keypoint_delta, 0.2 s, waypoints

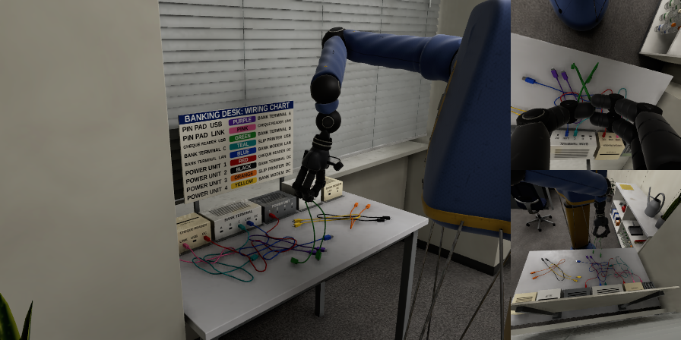R 157 473 1218, -24 97 0, -63 -16 -76, 0, tips 0 -14 158, 15 2 159, -15 1 159. Camera 721, -1 29 96, 100 2 0

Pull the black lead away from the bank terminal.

R522530517515502503515504503t500503499i500498498m500497499
